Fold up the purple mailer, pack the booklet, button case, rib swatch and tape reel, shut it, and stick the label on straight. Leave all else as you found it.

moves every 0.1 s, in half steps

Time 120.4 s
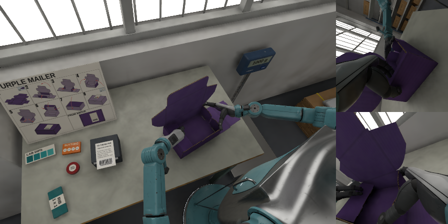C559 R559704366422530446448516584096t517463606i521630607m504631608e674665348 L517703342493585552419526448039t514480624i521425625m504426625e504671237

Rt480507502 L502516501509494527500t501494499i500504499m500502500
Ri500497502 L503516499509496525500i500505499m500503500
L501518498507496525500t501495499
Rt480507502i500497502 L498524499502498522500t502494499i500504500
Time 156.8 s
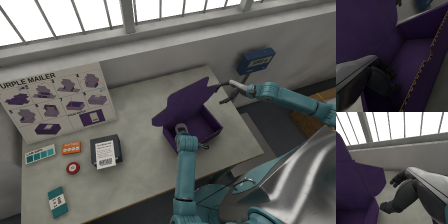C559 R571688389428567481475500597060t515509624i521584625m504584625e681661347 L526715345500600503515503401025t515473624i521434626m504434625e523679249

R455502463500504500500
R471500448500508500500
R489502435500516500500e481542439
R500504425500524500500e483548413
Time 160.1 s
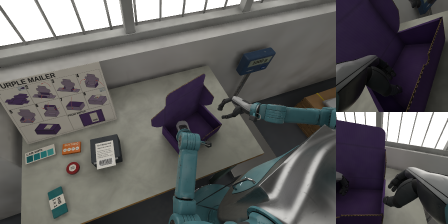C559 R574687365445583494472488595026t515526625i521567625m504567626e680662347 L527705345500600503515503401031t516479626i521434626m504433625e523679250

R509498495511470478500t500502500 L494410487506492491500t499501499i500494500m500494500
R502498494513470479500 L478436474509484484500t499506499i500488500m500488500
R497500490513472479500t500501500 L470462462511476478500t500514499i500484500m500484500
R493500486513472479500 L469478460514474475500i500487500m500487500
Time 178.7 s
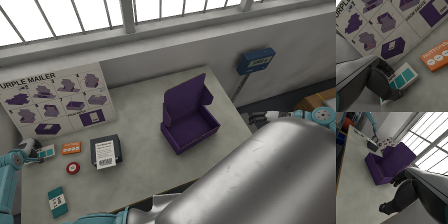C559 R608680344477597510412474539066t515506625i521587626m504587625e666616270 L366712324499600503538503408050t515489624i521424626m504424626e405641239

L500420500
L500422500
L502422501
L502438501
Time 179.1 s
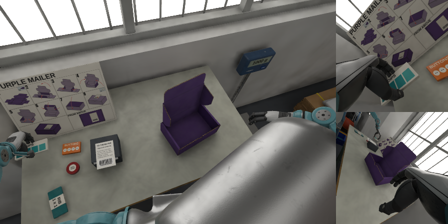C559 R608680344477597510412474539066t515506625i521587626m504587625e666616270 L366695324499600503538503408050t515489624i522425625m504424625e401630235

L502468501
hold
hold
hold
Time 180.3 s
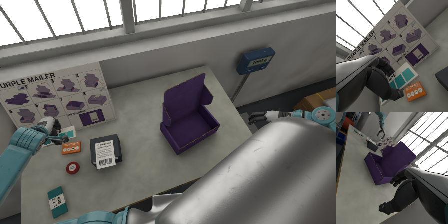C559 R608680344477597510412474539066t515506625i521587626m504587625e666616270 L402681332498600503536503407050t515489624i522425625m505424625e400625236

L585474519
L568480514e498496532
L561482514e509548525
L577478518501502498500e519578533
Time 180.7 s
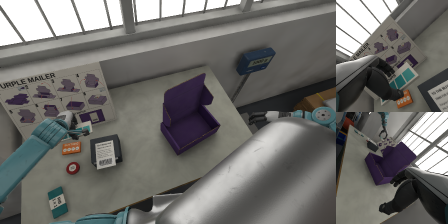C559 R608680344477597510412474539066t515506625i521587626m504587625e666616270 L418676336499600502536503407050t515489624i522425625m505424625e399624244

L593472522500504500500
L600470525500504500500
L602468526
L600468525500502500500e544546589
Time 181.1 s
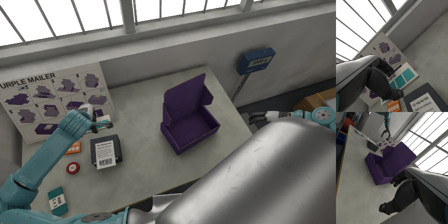C559 R608680344477597510412475539066t515506625i521587626m504587625e666616270 L439670340499600503534503406050t515489624i522425625m505424625e407641258

L600468525500502500500e547534592
L601470521500504500500
L603470517
L601468510
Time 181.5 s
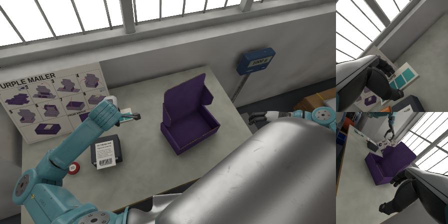C559 R608680344477597510412475539066t515506625i521587626m504587625e666616270 L461663345499600503532503405050t515489624i522425625m505424625e419648278

L603468502501502498500e558494581
L602470493501504498500t503477497e547470577
L601470484e535436581
L601468478498502499500e528402582
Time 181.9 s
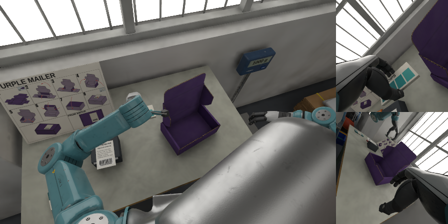C559 R608680344477597510412474539066t515506625i521587626m504587625e666617270 L483656344499600503530503405050t516489624i522425625m505424625e429642295

L599468473498502499500e534388578
L598470470e550392569
L596472469498502499500e566402561
L596470469498504499500e579412551
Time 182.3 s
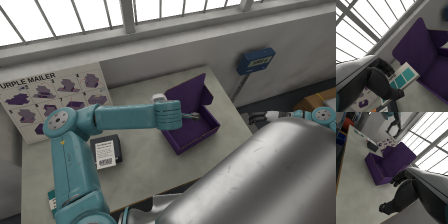C559 R608680344477597510412474539066t515506625i521587626m504587625e666616270 L504650338499600503529503404050t517489624i522425625m505425625e440619311

L598468470e589424542
L601468469499502497500e597430532
L600470471e598420520
L594470490500504500500e588414507
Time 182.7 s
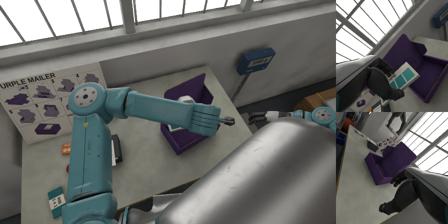C559 R608680344477597510412474539066t515506625i521587626m504587625e666616270 L525644331499600503528503404050t517489624i522425625m505425625e461602318

L587472515500504500500e580438500
L559482552499504497500e544472498
L528492587t500477496
L505512601501504498500
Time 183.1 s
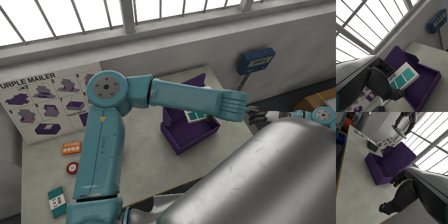C559 R608680344477597510412474539066t515506625i521587626m504587625e666616270 L538640338499600502526502403050t517489624i522425625m505425625e472593318

L496534597
L496564569503504499500
L497590535
L497606512e500554504
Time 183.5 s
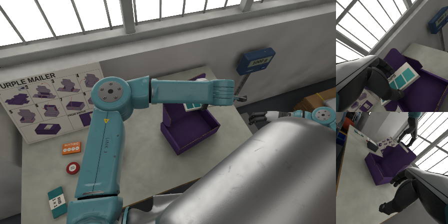C559 R608680344477597510412474539066t515506625i521587626m504587625e666616270 L538652356499600502524503403050t516489624i522425625m505425625e472602319

L497608503500504500500e499552502
L499608502e500556500
L499608502e503560497
L500608500501502498500e504560495
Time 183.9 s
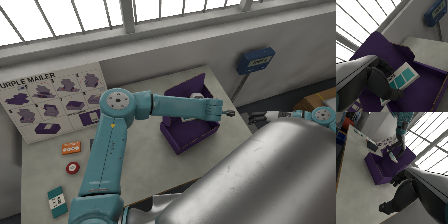C559 R608680344477597510412474539066t515506625i521587626m504587625e666616270 L538675356499600502522502402050t516489624i522425625m505425625e473614319

L499604497e507558492
L499570497502502501500
L500526500
hold
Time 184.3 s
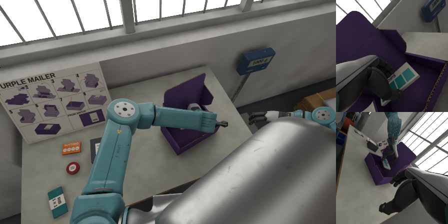C559 R608680344477597510412474539066t515506625i521587626m504587625e666616270 L538690356499600503521503402050t516489624i522425625m505425625e474622318

L500500500
L500502500
L500536500
L500580500
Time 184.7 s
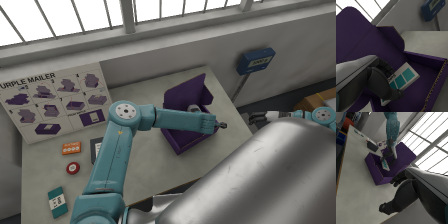C559 R608680344477597510412474539066t515506625i521587626m504587625e666616270 L538696356499600503521503402050t516489624i522425625m505425625e474624317

L500596500
L500588500e510574476
L500570500e504572474
L498552499t501480498i499512498m500507499e501556475
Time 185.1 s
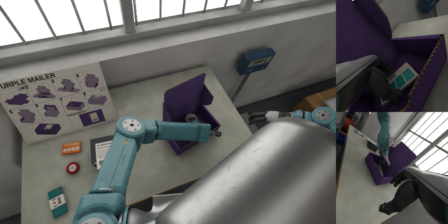C559 R608680344477597510412474539066t515506625i521587626m504587625e666617270 L538713356499600503521503402050t516489624i522425625m505425625e477638312

L500528500t500492499i500505499m500503499e502530484
Lt500501500i500499500m500499500
Lt500501500
Lt500501500i500498500m500498500
Lt500502500i500498500m500498500
Lt500504500i500495500m500495500
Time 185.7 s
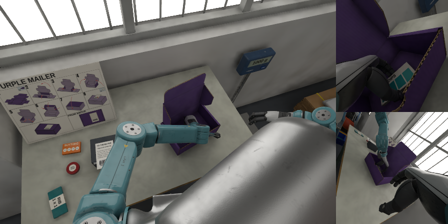C559 R608680344477597510412474539066t515506625i521587626m504587625e666616270 L538715356499600503521503402055t515492624i522422625m504422625e477642310

Lt500506500i500491500m500491500
Lt500503500m500493500
Lt500501500
Lt500497500
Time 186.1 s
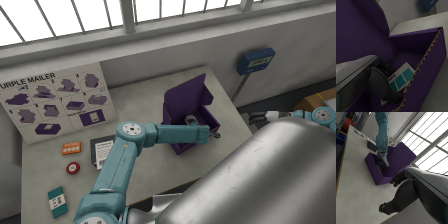C559 R608680344477597510412474539066t515506625i521587626m504587625e666616270 L538715356499600503521503402066t515495624i522414625m504414625e477642310

hold
hold
L500466500t500501500i499498500m500497500
L500432500
L500418500
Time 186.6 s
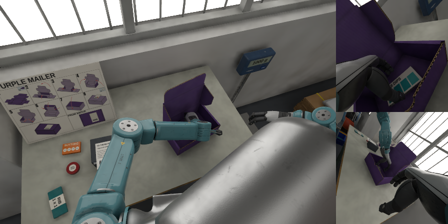C559 R608680344477597510412474539066t515506625i521587626m504587625e666616270 L538706356499600503520503402068t515495624i521412625m504412625e475639312

L500418500i500499500e484456519
L500418500e488454519
L500424500e490460513
L500452500
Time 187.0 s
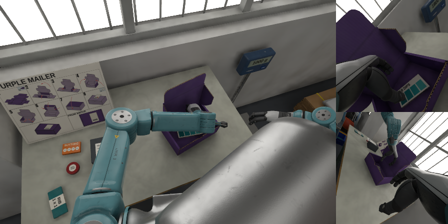C559 R608680344477597510412474539066t515506625i521587626m504587625e666616270 L538689356499600503520503402069t515495624i521412625m504411625e472630316

hold
hold
hold
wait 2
L485464477t500503500i500497500m500497500
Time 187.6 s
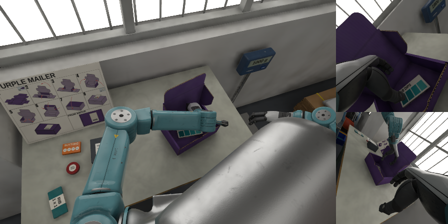C559 R608680344477597510412474539066t515506625i521587626m504587625e666616270 L538689356499600503521503402069t515495624i521411625m504411625e472629316

L472430457
L463414447e454458507
L464414445e459458505
L465414447e460454503
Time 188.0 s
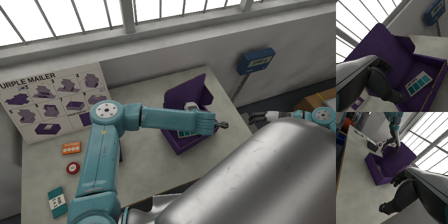C559 R608680344477597510412474539066t515506625i521587626m504587625e666616270 L531672346500600504520504402074t515498624i521409625m504409625e463622317

L465414447e466430504
L464414445e469402503
L464414445e474384496
L463414447497500501500e472376484
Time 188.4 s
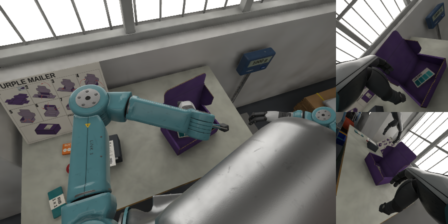C559 R608680344477597510412474539066t515506625i521587626m504587625e666616270 L524654334500600504520504402074t515498624i521409625m504409625e456603317

Re500500500 L463414447e472376472
L464414445e471392465
L460418450e463422464
L445436471
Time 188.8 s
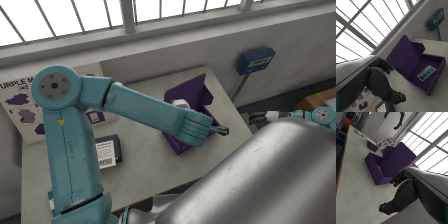C559 R608680344476597510412474539066t515506625i521587626m504587625e666616270 L516636323500600504520504402074t515498624i521409625m504409625e449582310

L427460499
L421494531
L422524555
L427540565
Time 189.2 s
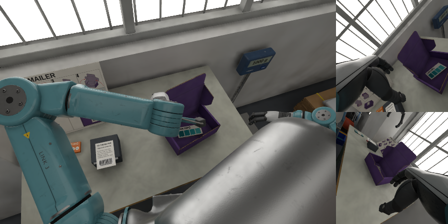C559 R608680344477597510412474539066t515506625i521587626m504587625e666616270 L500634328500600503520503402074t515498624i521409625m504409625e432585302

L427542565
L424542560
L420544554
L415546541e445536448
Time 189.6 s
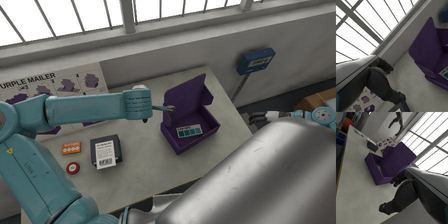C559 R608680344477597510412474539066t515506625i521587626m504587625e666616270 L484643341500600502520502402074t515498624i521409625m504409625e418595294

L412548527e445532439
L410548509e446532431
L407548495e451532424
L406548486e453530417
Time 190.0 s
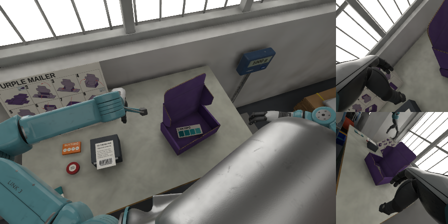C559 R608680344477597511412474539066t515506625i521587626m504587625e666616270 L464654344500600502520503402074t515498624i521409625m504409625e407602279

L407548485e461526415
L408548483
L407548480
L407546480
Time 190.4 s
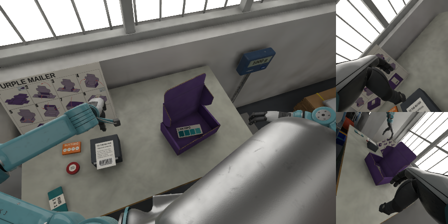C559 R608680344477597510412474539066t515506625i521587626m504587625e666616270 L444664341500600503520503402074t515498624i521409625m504409625e400607261

L407548480
L407548480
L406548482
L408548483
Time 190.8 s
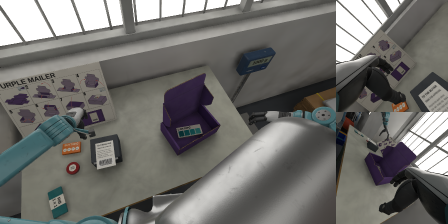C559 R608680344477597510412474539066t515506625i521587626m504587625e666616270 L424674336500600503520503402074t515498624i521409625m504409625e397609247

L409548481
L407546480
L407546480
L407548480
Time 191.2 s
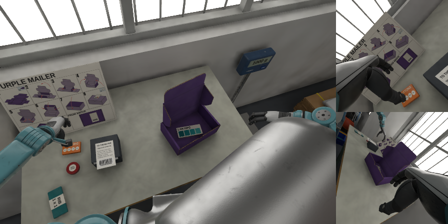C559 R608680344477597510412474539066t515506625i521587626m504587625e666616270 L404684332500600503520503402074t515498624i521409625m504409625e397610241

L414544483
L446526489
L480508496
hold
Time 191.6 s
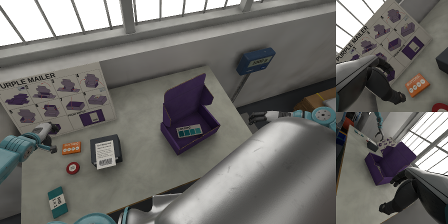C559 R608680344477597510412474539066t515506625i521587626m504587625e666616270 L392691330500600503520503402074t515498624i521409625m504409625e397610240

hold
hold
hold
L502500501
hold
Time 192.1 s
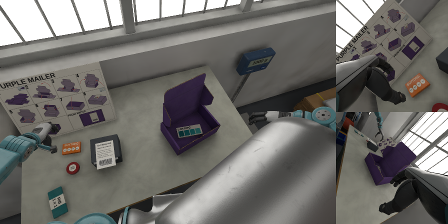C559 R608680344477597510412474539066t515506625i521587626m504587625e666616270 L392691330500600503520503402074t515498624i521409625m504409625e397610240

L502500501
hold
hold
L517542505500502500500t500498500i500502500m500502500
L533582509t500495500i500503500
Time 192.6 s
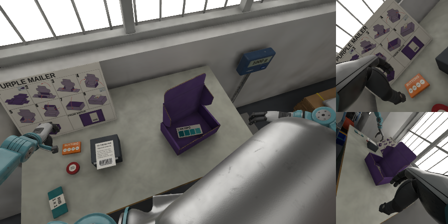C559 R608680344477597510412474539066t515506625i521587626m504587625e666616270 L392691330499600503520503402074t515498624i521409625m504409625e397611242

L536594508t500497500i500502500
L526582504t500494500i500503500m500502500
L514570501t499500500i500501500e506524543
L506558500e507522537
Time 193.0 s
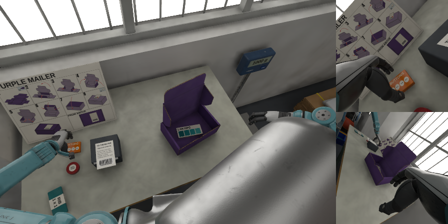C559 R608680344477597510412474539066t515506625i521587626m504587625e666616270 L399712331500600502519502402066t515493624i521412625m504411625e398616253

L502534501t500502500
hold
L498502499
Lt500497500i500503500m500503500
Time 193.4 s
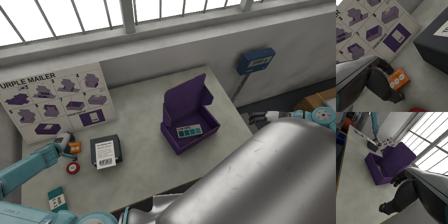C559 R608680344477597510412474539066t515506625i521587626m504587625e666616270 L399716331500600503519503402068t515494624i521412625m504412625e399618255

Lt500491500i500508500m500508500
Lt500487500i500512500m500512500
Lt500487500i500512500m500512500
Lt500488500i500512500m500512500
